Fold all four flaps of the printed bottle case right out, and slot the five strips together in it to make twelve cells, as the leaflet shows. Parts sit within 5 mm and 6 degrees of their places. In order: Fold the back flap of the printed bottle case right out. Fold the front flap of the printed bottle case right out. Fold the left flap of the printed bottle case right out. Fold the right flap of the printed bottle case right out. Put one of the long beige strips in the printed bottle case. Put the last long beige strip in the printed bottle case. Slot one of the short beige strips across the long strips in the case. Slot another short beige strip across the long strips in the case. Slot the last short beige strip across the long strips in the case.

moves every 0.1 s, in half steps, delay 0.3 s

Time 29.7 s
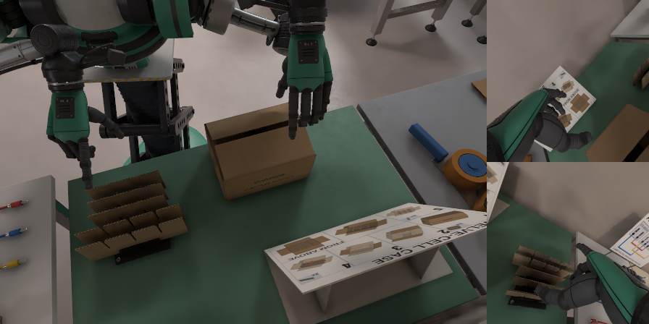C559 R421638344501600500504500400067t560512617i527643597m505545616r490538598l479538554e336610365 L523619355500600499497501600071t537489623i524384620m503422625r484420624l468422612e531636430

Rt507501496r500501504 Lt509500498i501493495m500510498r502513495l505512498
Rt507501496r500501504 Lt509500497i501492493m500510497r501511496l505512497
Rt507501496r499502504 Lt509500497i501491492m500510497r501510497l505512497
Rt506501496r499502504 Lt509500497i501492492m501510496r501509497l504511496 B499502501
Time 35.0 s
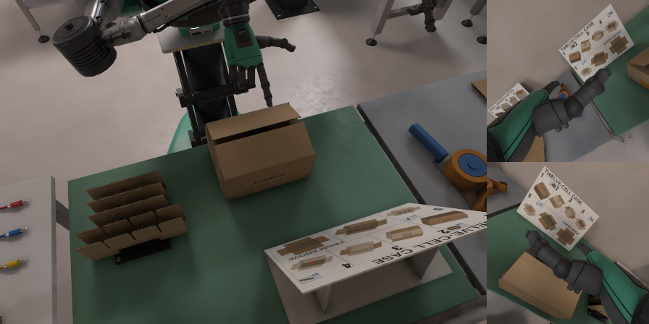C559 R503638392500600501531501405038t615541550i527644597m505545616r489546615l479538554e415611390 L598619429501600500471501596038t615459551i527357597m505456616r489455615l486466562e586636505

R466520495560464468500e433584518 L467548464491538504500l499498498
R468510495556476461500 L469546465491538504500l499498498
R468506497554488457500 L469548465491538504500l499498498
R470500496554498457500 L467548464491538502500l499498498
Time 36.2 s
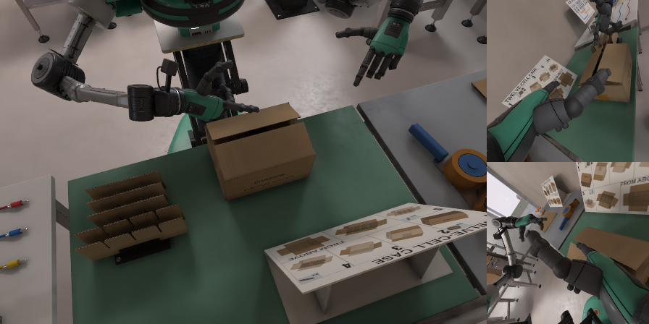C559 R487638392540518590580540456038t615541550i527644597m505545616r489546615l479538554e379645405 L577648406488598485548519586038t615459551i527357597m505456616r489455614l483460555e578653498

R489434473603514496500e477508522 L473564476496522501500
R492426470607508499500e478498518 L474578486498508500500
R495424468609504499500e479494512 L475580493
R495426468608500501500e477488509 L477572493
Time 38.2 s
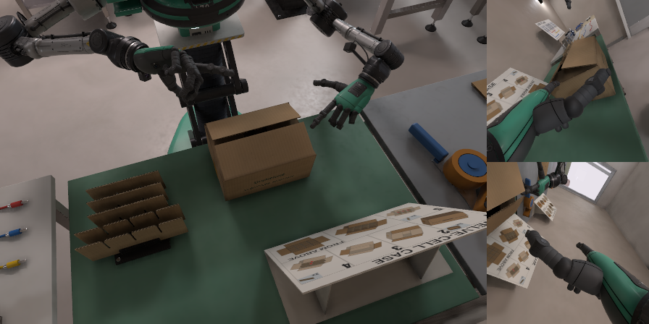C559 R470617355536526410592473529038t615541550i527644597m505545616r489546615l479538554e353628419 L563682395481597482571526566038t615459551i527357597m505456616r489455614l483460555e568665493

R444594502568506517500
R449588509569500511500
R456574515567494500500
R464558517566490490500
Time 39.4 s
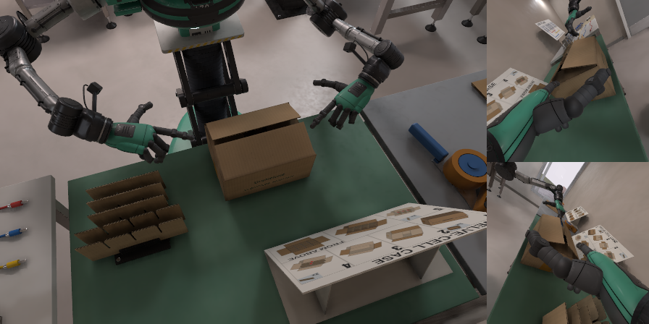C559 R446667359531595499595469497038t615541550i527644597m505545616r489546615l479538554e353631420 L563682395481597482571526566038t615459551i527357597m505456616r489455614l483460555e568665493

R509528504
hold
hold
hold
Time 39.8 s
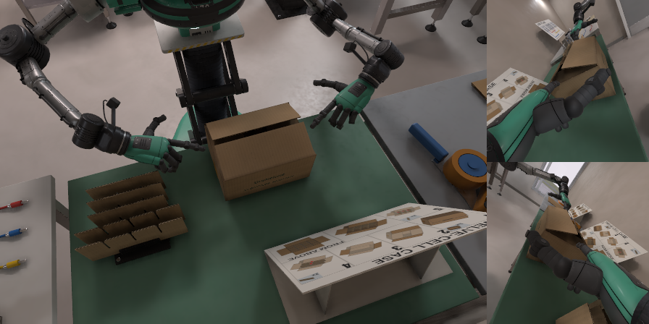C559 R451681361531595499595469497038t615541550i527644597m505545616r489546615l479538554e356636420 L563682395481597482571526566038t615459551i527357597m505456616r489455614l483460555e568665493

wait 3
R500498498
hold
R500498500
hold
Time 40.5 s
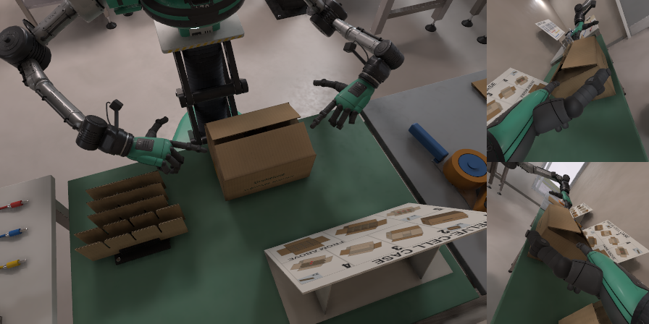C559 R451682361530595499595470497038t615541550i527644597m505545616r489546615l479538554e356637420 L563682395481597482571526566038t615459551i527357597m505456616r489455614l483460555e568665493

hold
R520502504500500498500 L484502497
R539504508e513506488 L467504491
R550504513500502498500 L461504490
R546504514 L464500488
R530514513 L464502488
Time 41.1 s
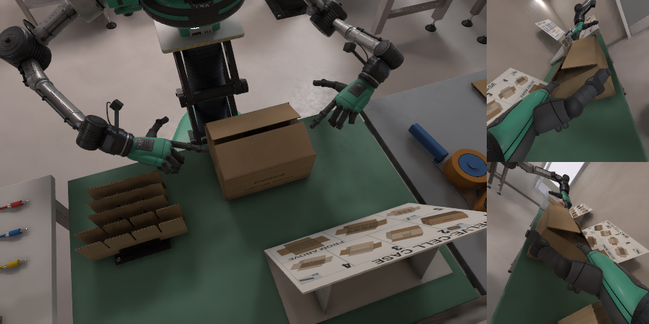C559 R453682361531595499595469497038t615541550i527644597m505545616r489546615l479538554e356637419 L562682395481597482571526566038t615459551i527357597m505456616r489455614l483460555e568666493

R511520505 L465500490
R502526502 L477500495
R500526502i500498502
R498518500i500497503
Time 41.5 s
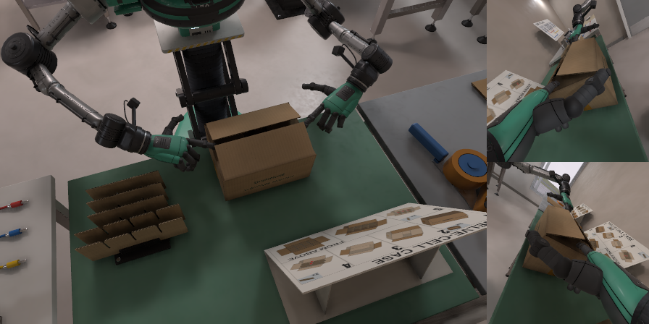C559 R461684364531595499595469496038t615541550i527644597m505545616r489546615l479538554e360639417 L555683393482597482571526566038t615459551i527357597m505456616r489455614l483460555e566667492

R498510500i500495506
Ri499492509
Ri499491510
Ri499491510 L501494496
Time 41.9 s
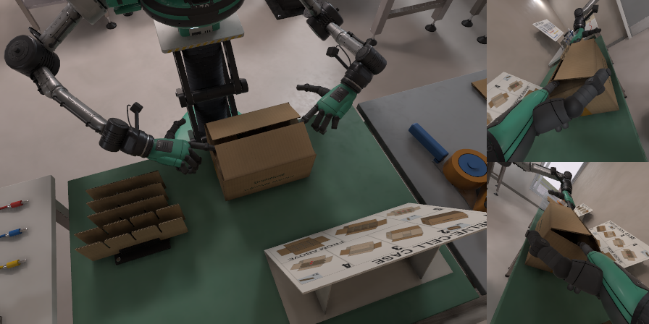C559 R462688364532595499594468496040t615541550i527646593m505545616r489546615l479538554e360641417 L550683392482597482571526566038t615459551i527357597m505456616r489455614l483460555e566668492

R498510500i500492509 L505472485
R498512500i500494508 L508448471
Ri501495507 L514436456
Ri501493508 L518440445i499499499
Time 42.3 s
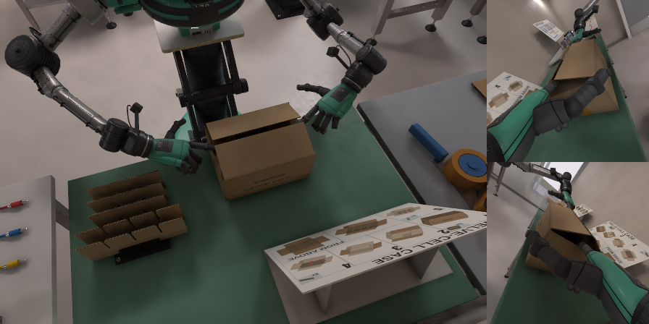C559 R462688364533594499594467496039t615541550i527644595m505545616r489546615l479538554e360641417 L551683392481597482571526566038t615459551i527357597m505456616r489455614l483460555e566668491

R496514499i500493508 L521454433502500498500i499499498
Ri500496505 L524474427503498497500
Ri500501499 L524504425503498497500i499499497
Ri501503495 L524530429503500495500i498499498
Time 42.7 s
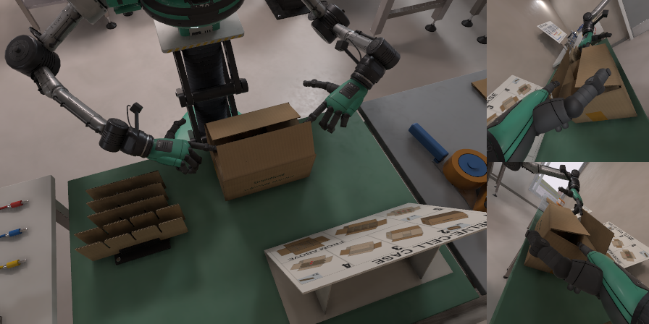C559 R462688364534594499594466496040t615541550i527646594m505545616r489546615l479538554e360641417 L553672385481597482571526565038t615459551i527357597m505456616r489455614l483460555e568663480

Ri500504494 L517550449504500493500i498500500
L511562470506498491500i498504505
Ri499500501 L506566489508498490500i500504506
Ri499495508 L502562502509500488500i501504506
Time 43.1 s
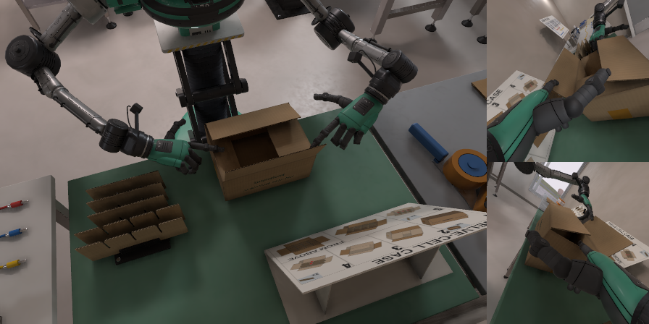C559 R462688364534594499594466496041t615541550i528649589m505545616r489546615l479538554e360642417 L558671368483598485572522566038t615459551i527355594m505456616r489455614l483460555e567656465

Ri499491513 L500558508511500486500i503504506
L500550510511500486500i505505506
Ri499491512 L500538508i505505505
Ri499490512 L499528506503500497500i504500500
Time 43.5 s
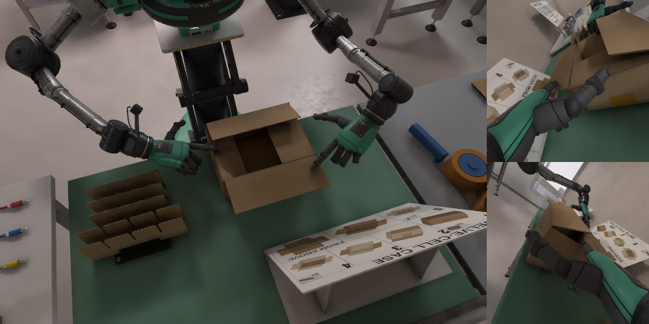C559 R462689364533594499594467496042t615541550i527652585m505545616r489546615l479538554e360642417 L560684365490599491573514567038t615459551i525356596m505456616r489455614l483460555e565656462

Ri500490512 L498516502i501496495
Ri500490512 L499504496i498496494
Ri500490511 L507474475498500502500i494496494
Ri500490511 L513442458495502503500i493496494
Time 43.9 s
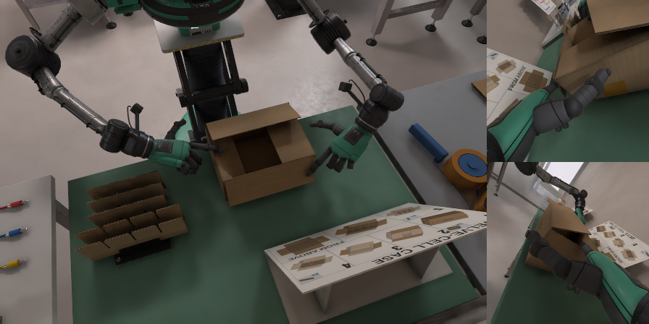C559 R462688364533594499594467496040t615541550i527647592m505545616r489546615l479538554e360642417 L560692367496600496573506568036t615459551i530360600m505456616r489455614l483460555e564658463

Ri499489511 L509424475492512507500i494496494
Ri499490511 L499430512492522510500i500496494
Ri498491510 L490460547491530512500i504497496
Ri498493508 L481492568491532512500i505498497
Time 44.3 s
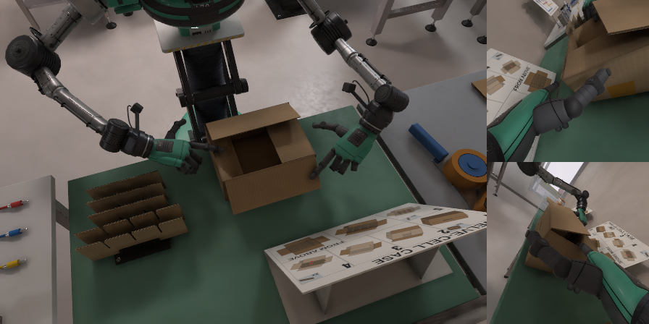C559 R462688364533594499594466496039t615541550i527645595m505545616r489546615l479538554e360641417 L561689364495600495573507568038t615459551i525356597m505456616r489455614l483460555e563655458

Ri498492509 L475520576493534515500
Ri499491509 L470532580492532517500i502499499
Ri500492509 L468532583495526515500
Ri501492508 L467520585497518514500
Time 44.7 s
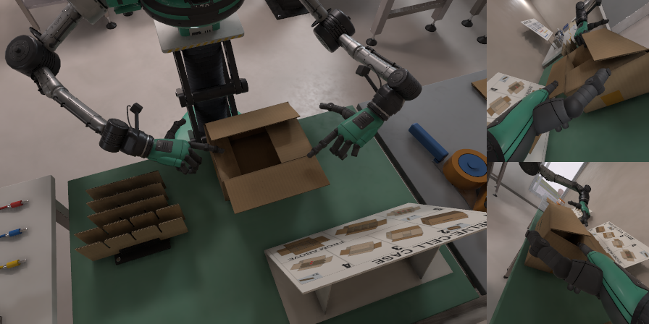C559 R462688364534594499594466496038t615541550i526644596m505545616r489546615l479538554e360641417 L559678370485598490584518551039t615459551i525354594m505456616r489455614l483460555e566655461

L475486570498510510500i500501500
Ri501493507 L482454553501504504500i500501501
Ri501493508 L484440548i500499498
L480442553i501496495
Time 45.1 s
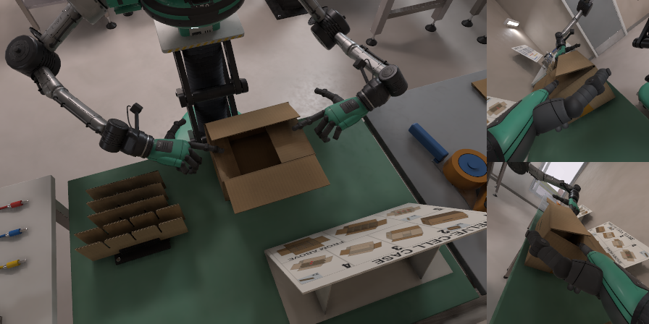C559 R462688364534594499594466496039t615541550i526644596m505545616r489546615l479538554e360642417 L553683385474596488589528535039t615459551i527354594m505456616r489455614l483460555e566663475

Ri500493508 L480456565502502498500
Ri499492509 L478474573503502495500i502496495
Ri498491510 L481504570503500495500i502496494
Ri497490510 L483530560503500495500i502497494
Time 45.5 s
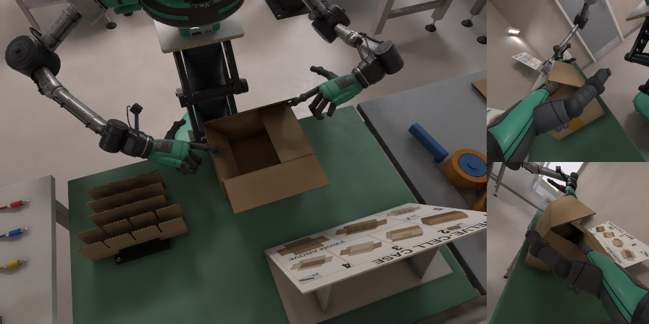C559 R462688364534594499594466496039t615541550i528644596m505545616r489546615l479538554e360642417 L549672399472595489589531533038t615459551i526356596m505456616r489455614l483460555e569663484

Ri497491510 L487550542506502493500i502497494
Ri498491509 L493560525506502489500
Ri499491509 L500562508508500483500i501498497
Ri500492508 L504560499506500481500
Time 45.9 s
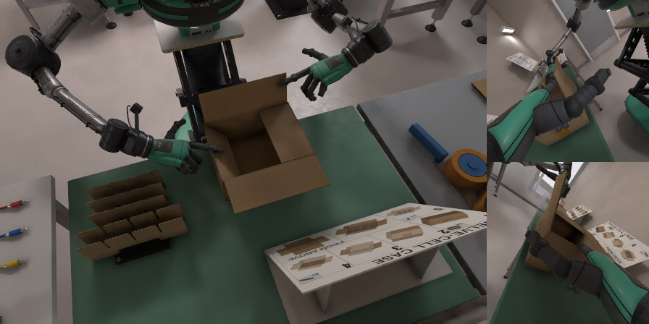C559 R462688364534594499594466496039t615541550i527644596m505545616r489546615l479538554e360642417 L545672413476596490591526533041t615459551i528351589m505456616r489455614l483460555e569665498

Ri501492508 L506552493507500479500i498500500
Ri502492508 L504546491507500479500i496505507
Ri502493508 L502534490505500487500i494508512
Ri502495506 L502526492i494509512
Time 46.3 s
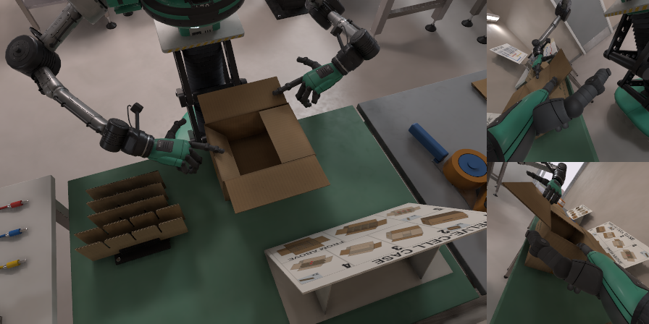C559 R463688364534594499594466496038t615541550i526643597m505545616r489546615l479538554e360642417 L544683417484599494593517534042t615459551i529349586m505456616r489455614l483460555e568665503

Ri501496505 L501516496i495510511
Ri500495506 L500504502i498510511
Ri499494507 L491474523500498502500i502509509
Ri497493508 L485442542499498504500i505504505
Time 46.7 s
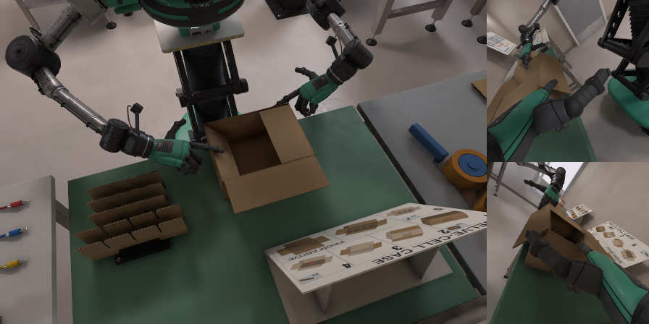C559 R462688364533594499594466496039t615541550i528644595m505545616r489546615l479538554e360641417 L546692416495600498594506534039t615459551i525354594m505456616r489455614l483460555e568665501

Ri496492509 L491416525496500507500i507498498
Ri496491510 L500406492498500510500i506492491
Ri498490510 L499420457502500509500i501492492
Ri500490510 L496444436507500506500i497496495
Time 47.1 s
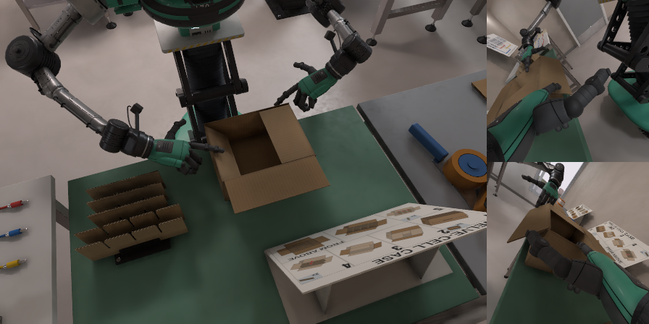C559 R462688364534594499594466496039t615541550i528645594m505545616r489546615l479538554e360642417 L544687420493600497594507534034t615459551i526364605m505456616r489455614l483460555e569664506

Ri502490510 L491454427507500504500i496499499
Ri503493508 L489456426507500504500
Ri503495506 L487454428505500505500i499500500
Ri502496505 L488458432505500505500e501470422
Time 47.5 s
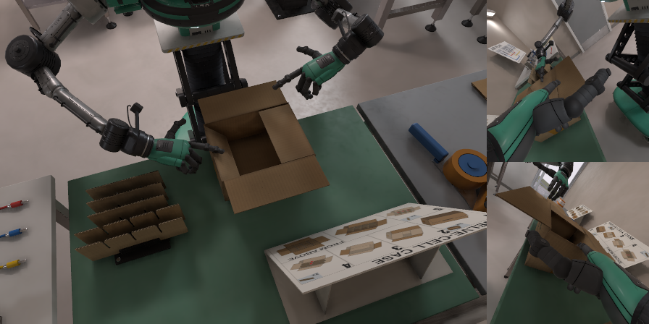C559 R462688364534594499594466496038t615541550i525643597m505545616r489546615l479538554e360641417 L543672415488599497593512534038t615459551i530356596m505456616r489455614l483460555e573661494

Ri501495506 L493474458e505472456
Ri499494507 L499490484
Ri497492509
Ri496490511
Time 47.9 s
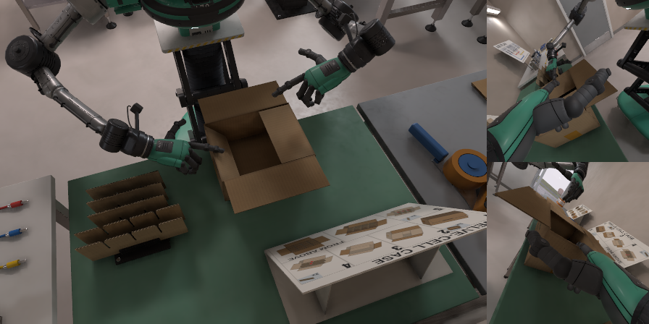C559 R462688364534594499594466496039t615541550i528644596m505545616r489546615l479538554e360642417 L541662400485599502593514535038t615459551i527356597m505456616r489455614l483460555e573656475

Ri496490511 L495502495
R496508499i497490511 L468506470502500498500
R496506499i498490510 L437512443
Ri500491509 L420514427504500499500
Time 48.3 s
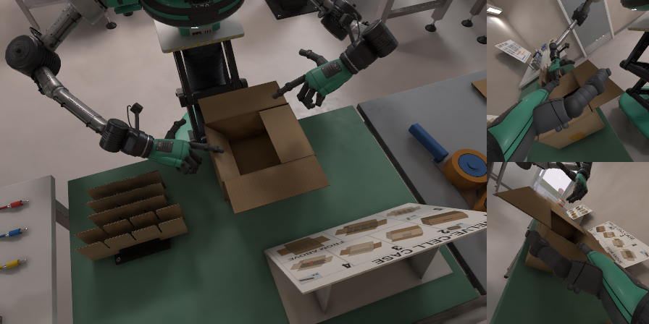C559 R462688364534594499594466496039t615541550i527645595m505545616r489546615l479538554e360642417 L541660397484599503593514535038t615459551i527357597m505456616r489455614l483460555e573654473

Ri502494506 L418512427504500499500
Ri504496504 L420512427504500499500
Ri504498502 L425516432502500498500
Ri504499501 L442530448
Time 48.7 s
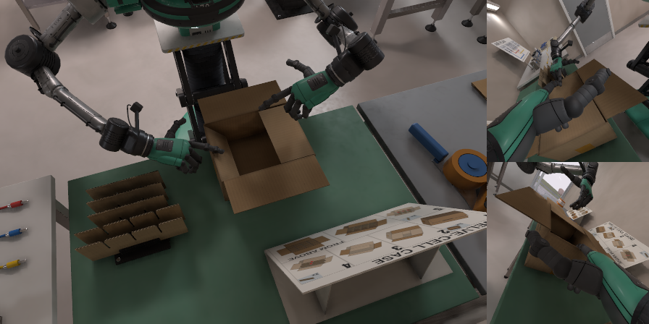C559 R462687364534594499594466496037t615541550i525642599m505545616r489546615l479538554e360641417 L532662389485599505593513535038t615459551i527357597m505456616r489455614l483460555e567654463

Ri502499501 L460546467500500500500
Ri500498503 L481562484
Ri497496505 L495568495
R498504502i495495507 L512552503
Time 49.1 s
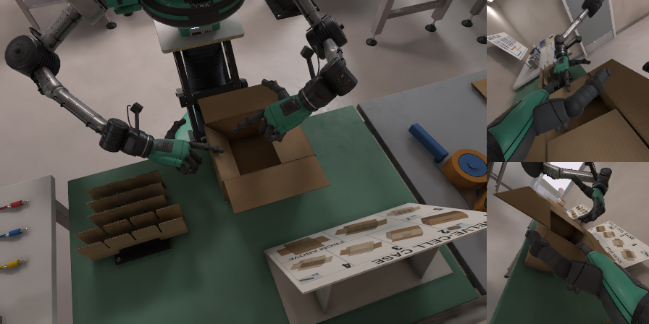C559 R462688364533594499594467496038t615541550i529644596m505545616r489546615l479538554e360641417 L515666374486599509593510535038t615459551i527357597m505456616r489455614l483460555e558653450

Ri494492509 L525528507
Ri495491510 L535510510
Ri497493508 L536496512
Ri500493507 L525464507
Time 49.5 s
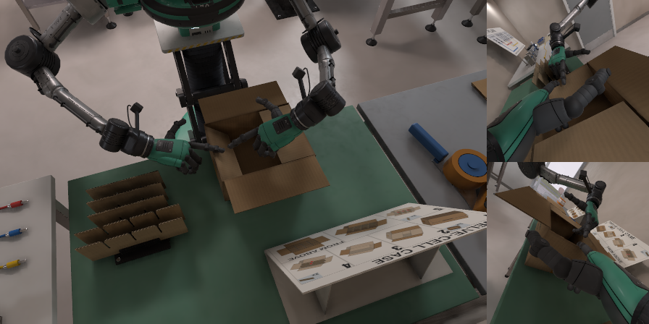C559 R462688364533594499594467496039t615541550i527646594m505545616r489546615l479538554e360641417 L513679372486599509593510535038t615459551i527357597m505456616r489455614l483460555e555657451

Ri503494506 L512436503500500498500
Ri505495505 L514422503498500498500
Ri506496504 L527426508r500502499
Ri506496504 L542436513497500503500
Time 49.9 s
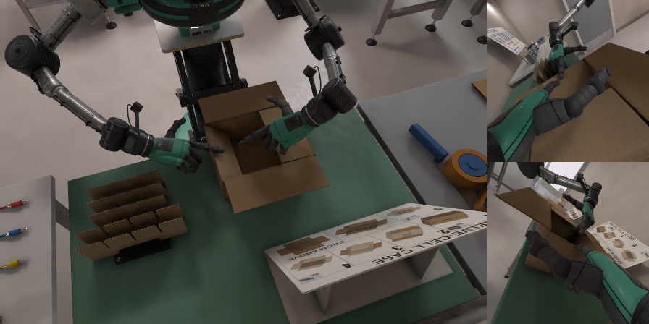C559 R462687364533594499594467496038t615541550i524644597m505545616r489546615l479538554e360641417 L520677374485599509593511535038t615459551i527357597m505456616r489453615l483460555e558656454

Ri504497504 L555446518494498507500
Ri501497504 L565460522493498513500r500499500
Ri497496505 L573474524492498517500
Ri493494506 L575494524492498519500
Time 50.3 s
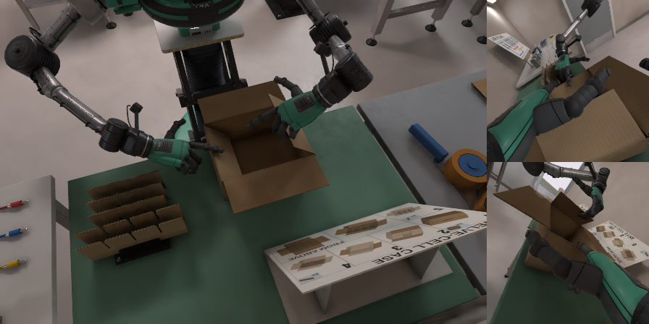C559 R462688364533594499594467496038t615541550i529643597m505545616r489546615l479538554e360641417 L525662375486599507593511535038t615459551i527357597m505455616r489455614l483460555e562651453

Ri492495506 L575512524492498519500
Ri492494506 L571530522492500519500
Ri495493507 L566544518492500517500
Ri498493507 L554558514492498517500
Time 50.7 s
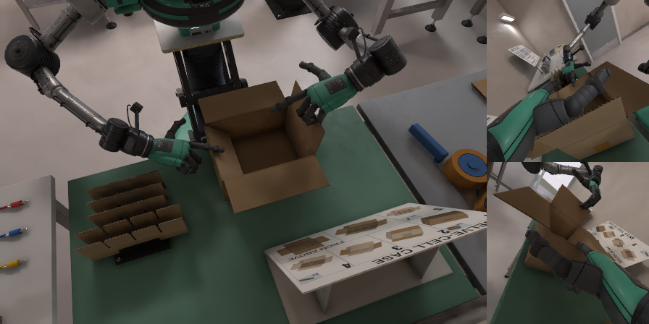C559 R462688364533594499594467496039t615541550i528644596m505545616r489546615l479538554e360641417 L539656380475597500590524535038t615459551i527357597m505455616r489454614l483460555e567651459

Ri502494507 L539568510492498519500
Ri506495506 L520576504492498519500m500501500
Ri508495506 L498576498492500517500m500502500
Ri508495506 L477568491493500513500
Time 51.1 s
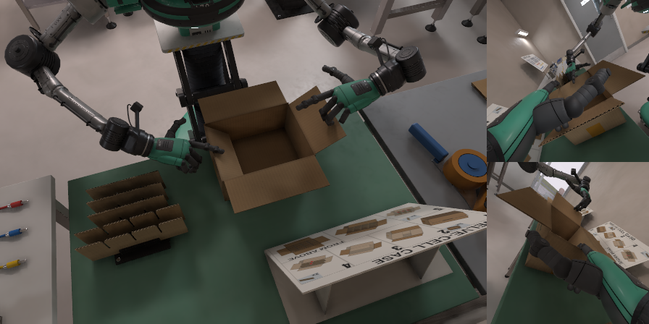C559 R462688365533594499594467496038t615541550i523643597m505545616r489546615l479538554e360641417 L553664385462592493586538534038t615459551i527357597m505455616r489454614l483460555e569655467

L462556488495500511500
Ri502495505 L456538486m500498501
R496510501499498504500i498499501 L458522487m500495502
Ri494501498 L472510490m500493502
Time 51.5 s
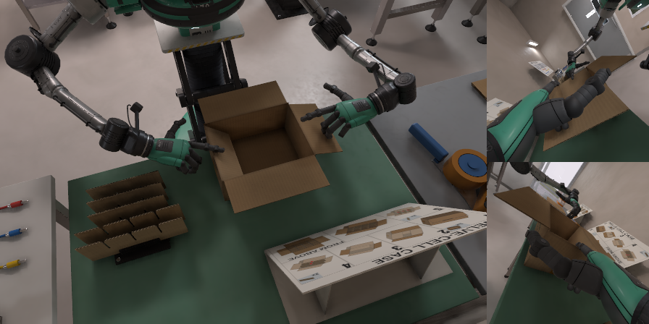C559 R462687364533594499594467496039t615541550i530644596m505545616r489546615l479538554e360641417 L553680384451586488580550532037t615459551i527357597m505457616r489454614l483460555e566661470

R500502502i491500500 L484500497m499493502
R504476501499496504500i490496504 L505468507498500489500m499494502e519492516
R510446500499492504500i493493507 L519440518496500481500m499498501e534480524
R519416498504486511500i501497504 L519432527497500477500m500503500
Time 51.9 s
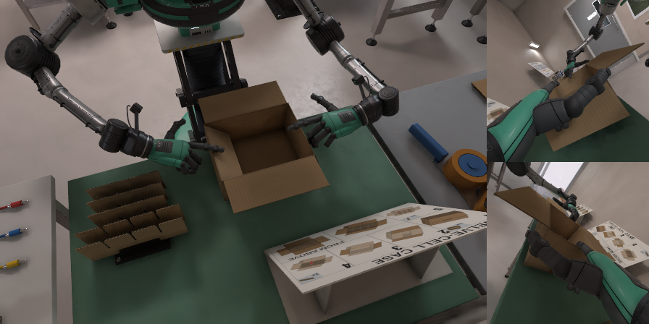C559 R462688364533594499594467496039t615541550i529646593m505545616r489546615l479538554e360641417 L545686382448585487579553532038t615459551i527357597m505455616r489454614l483460555e562664469

R529402496508480518500i506501500 L506440530501500478500m500506499
R545412500509478523500e565476436 L483464529504500480500
R560432507507478522500i504501498e578476435 L463486527506500481500m501502499
R580460517506480520500e588484441 L453496529506500481500
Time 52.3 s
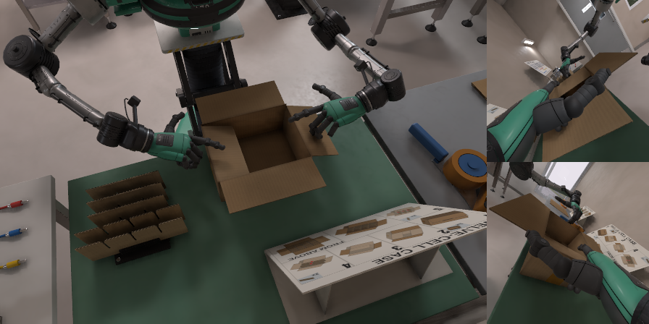C559 R463681364531595500595469500037t615541550i519641599m505545616r489546615l479538554e362639414 L547678384457589486583546531041t615459551i527357597m504450618r489454614l483460555e567661473

R596482529506482518500 L450496530506500481500
R605494535504484517500 L449496530508500483500
R600496532503484515500i500501500 L453498529508500483500
R563496520500490510500 L469498518
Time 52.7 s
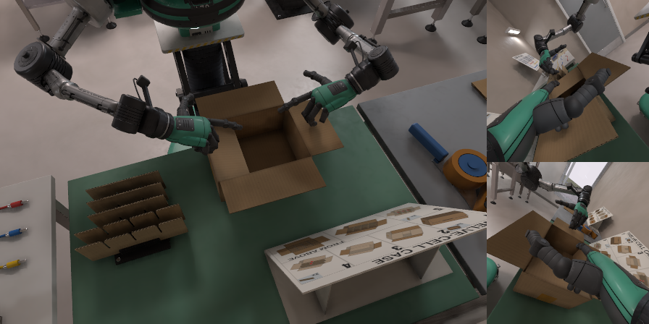C559 R476664366513599511598486516038t615541550i526643597m505545616r489546615l479538554e378635401 L542671391473596489590529532038t615459551i527357597m505456616r489454614l483460555e570661478

R523498509
L498498502500500500500
R498500500500500498500
hold
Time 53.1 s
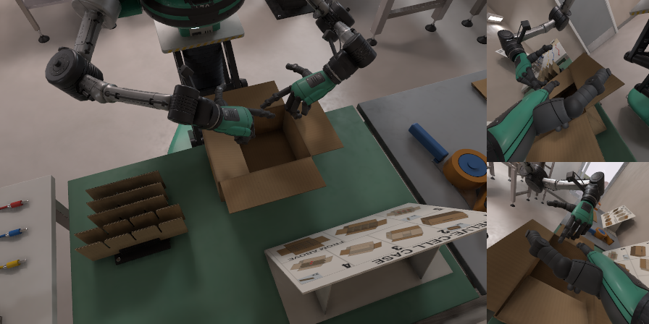C559 R495663373500599514596496526038t615541550i527644596m505545616r489546615l479538554e399633393 L533671396484598493593517534038t615459551i527357597m505455616r489454614l483460555e571660480

R500500500
hold
hold
R526512493500500502500 L492506500500502500500
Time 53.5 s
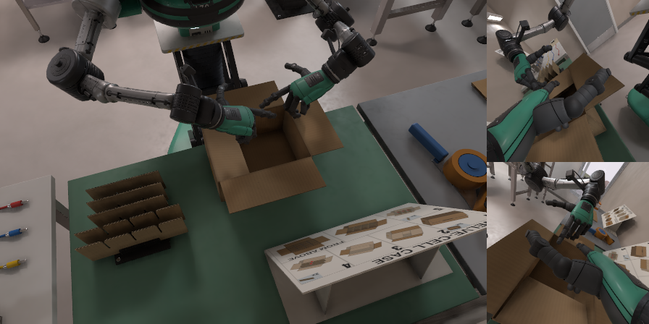C559 R495663373500599514596496526038t615541550i526644597m505545616r489546615l479538554e399633393 L533671397484599493593517534038t615459551i527357597m505455616r489454614l483460555e571660480

R550526486499500506500 L485512501502504500500
R541542489 L490518500
R514554493e512512503 L496518499
R497564497 L498514502
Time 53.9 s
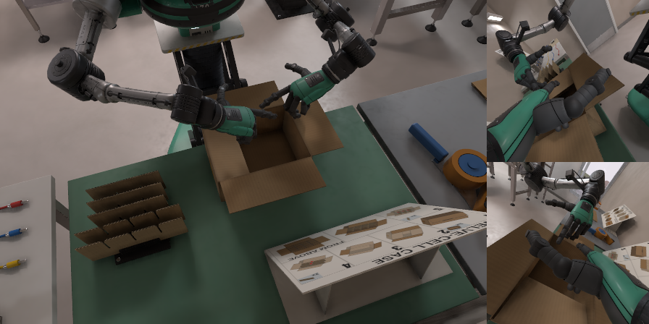C559 R495663373500599514597496526038t615541550i526644597m505545616r489546615l479538554e401634393 L533671397484598493593517534038t615459551i527357597m505455616r489454614l483460555e570660480

R490566498 L498512502
R490568498 L500512500m500497503
R490562498 Lm499495505r500500501
R483536494 Lm499494506r500499502
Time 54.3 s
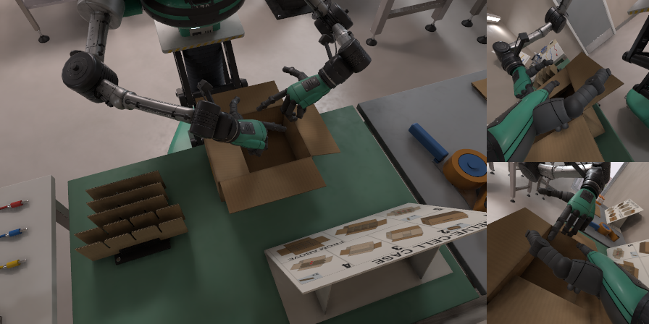C559 R501674370498599514597499526038t615541550i526644597m505545616r489546615l479538554e406636393 L531674396484598494593517532037t615459551i527357597m505457614r489454614l483460555e570661480

R473508490 Lm499493506r500498503
R468490489 Lm498491507r501497503
R470482489 Lm498490507r501497503
R491460494 Lm499489507
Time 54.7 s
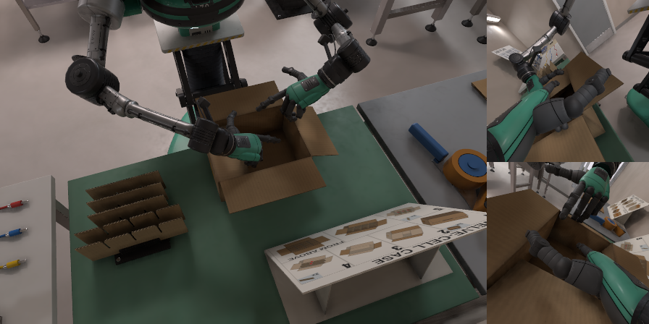C559 R499686370498599514597499526038t615541550i526644597m505545616r489546615l479538554e405641395 L531674397484598493593518532037t615459551i527357597m505458614r489455614l483460555e570662480

R510436500e505470489 Lm500489507r499497502
R512424501r500497499e505464487 Lm500492506r498498500
R500424500r500498499 Lm501494505r499499498
R482428496498500500500r500499500 Lm501497504r499499498
